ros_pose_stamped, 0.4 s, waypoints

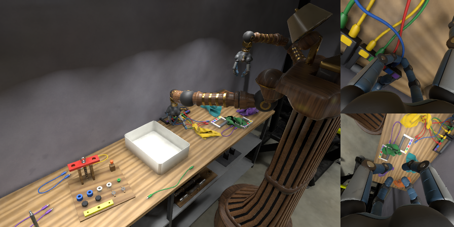R 535 -125 487, 0 0 -100, 98 -20 0, 44, tips 0 -32 178, 31 0 179, 0 31 178, -32 0 179. L 797 296 20, -1 -2 -100, -99 -14 1, 163, tips 0 148 155, 4 7 174, 0 -34 132, -16 12 180. Base. Camera -479 1331 1170, 66 -52 -54, -59 -81 5
right_pose: {position: {x: 0.5347, y: -0.1253, z: 0.4871}, orientation: {x: 0.776, y: 0.631, z: 0.001, w: 0.002}}
right_gripper: {position: 0.0435}
right_thumb: {thumb_x: 0.0000, thumb_y: -0.0317, thumb_z: 0.1785}
right_index: {index_x: 0.0315, index_y: -0.0001, index_z: 0.1786}
right_middle: {middle_x: 0.0002, middle_y: 0.0314, middle_z: 0.1785}
right_ring: {ring_x: -0.0317, ring_y: -0.0001, ring_z: 0.1787}
left_pose: {position: {x: 0.7974, y: 0.2956, z: 0.0200}, orientation: {x: 0.757, y: -0.654, z: 0.005, w: 0.012}}
left_gripper: {position: 0.1628}
left_thumb: {thumb_x: 0.0000, thumb_y: 0.1482, thumb_z: 0.1546}
left_index: {index_x: 0.0041, index_y: 0.0071, index_z: 0.1742}
left_middle: {middle_x: 0.0001, middle_y: -0.0342, middle_z: 0.1323}
left_ring: {ring_x: -0.0156, ring_y: 0.0119, ring_z: 0.1800}
base: {forward: 0.0000, left: 0.0000, turn_left: 0.000}

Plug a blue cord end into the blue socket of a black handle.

right_pose: {position: {x: 0.5362, y: -0.1248, z: 0.4865}, orientation: {x: 0.776, y: 0.631, z: 0.000, w: 0.002}}
right_gripper: {position: 0.0436}
right_thumb: {thumb_x: 0.0000, thumb_y: -0.0318, thumb_z: 0.1785}
right_index: {index_x: 0.0313, index_y: -0.0001, index_z: 0.1788}
right_middle: {middle_x: 0.0002, middle_y: 0.0315, middle_z: 0.1785}
right_ring: {ring_x: -0.0318, ring_y: 0.0000, ring_z: 0.1787}
left_pose: {position: {x: 0.8070, y: 0.2975, z: 0.0151}, orientation: {x: 0.760, y: -0.650, z: 0.014, w: 0.010}}
left_gripper: {position: 0.1626}
left_thumb: {thumb_x: 0.0000, thumb_y: 0.1484, thumb_z: 0.1547}
left_index: {index_x: -0.0109, index_y: -0.0018, index_z: 0.1638}
left_middle: {middle_x: 0.0001, middle_y: -0.0343, middle_z: 0.1323}
left_ring: {ring_x: 0.0013, ring_y: 0.0007, ring_z: 0.1713}
base: {forward: 0.0005, left: 0.0001, turn_left: -0.001}
